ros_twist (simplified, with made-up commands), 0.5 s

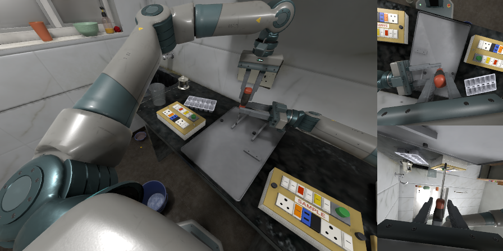R 653 94 1037, -17 98 0, -98 -17 0, 46. L 653 97 1093, 0 0 -100, -17 98 0, 29. Base. Camera 125 45 1387, 59 39 -71, 55 -84 0

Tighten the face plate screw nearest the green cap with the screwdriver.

right_twist: {linear: {x: 0.006, y: -0.040, z: 0.000}, angular: {x: 0.00, y: 0.00, z: 0.00}}
right_gripper: {position: 0.046}
left_twist: {linear: {x: 0.000, y: -0.001, z: 0.000}, angular: {x: 0.00, y: 0.00, z: 0.00}}
left_gripper: {position: 0.019}
cmd_vel: {linear: {x: 0.000, y: 0.000}, angular: {z: 0.000}}
